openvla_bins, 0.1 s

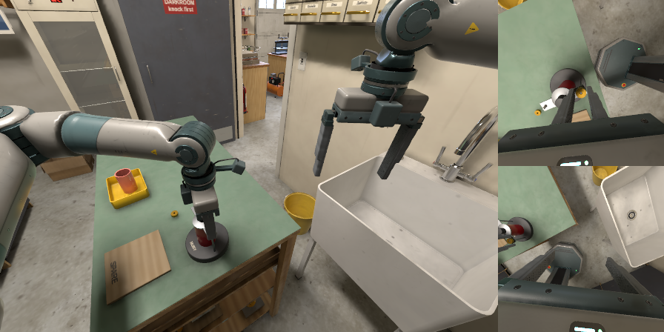R 218 10 420, 0 80 60, 100 4 -6, 128. L -103 167 519, 0 80 59, 33 56 -76, 31. Base. Camera 1439, 0 -80 -60

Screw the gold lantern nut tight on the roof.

128 128 128 128 128 128 255 128 128 128 129 94 103 61 128 128 128
